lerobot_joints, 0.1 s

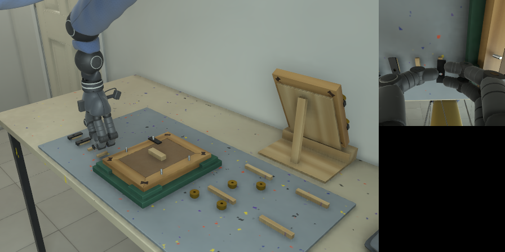R joints 102 15 -121 111 -60 1 -82, 648 17 53, 0 0 -100, -10 -100 0, 8, tips 0 -18 159, 15 13 160, -15 13 161. Torso joints 720. Base. Camera 154 -921 614, 61 66 -44, 73 -68 -1
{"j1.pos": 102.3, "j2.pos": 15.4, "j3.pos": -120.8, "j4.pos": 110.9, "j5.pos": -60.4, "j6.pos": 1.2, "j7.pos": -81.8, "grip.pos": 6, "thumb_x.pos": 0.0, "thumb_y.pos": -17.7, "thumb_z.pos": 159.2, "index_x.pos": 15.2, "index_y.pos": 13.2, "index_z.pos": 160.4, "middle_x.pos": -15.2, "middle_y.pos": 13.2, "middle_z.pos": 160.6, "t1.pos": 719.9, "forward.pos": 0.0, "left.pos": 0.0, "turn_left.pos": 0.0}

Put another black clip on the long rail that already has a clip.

{"j1.pos": 104.3, "j2.pos": 17.9, "j3.pos": -118.5, "j4.pos": 112.5, "j5.pos": -62.9, "j6.pos": 3.3, "j7.pos": -67.5, "grip.pos": 0, "thumb_x.pos": 0.0, "thumb_y.pos": -11.7, "thumb_z.pos": 156.0, "index_x.pos": 15.2, "index_y.pos": 8.5, "index_z.pos": 158.2, "middle_x.pos": -15.2, "middle_y.pos": 8.4, "middle_z.pos": 158.4, "t1.pos": 718.5, "forward.pos": 0.0, "left.pos": 0.0, "turn_left.pos": 0.0}
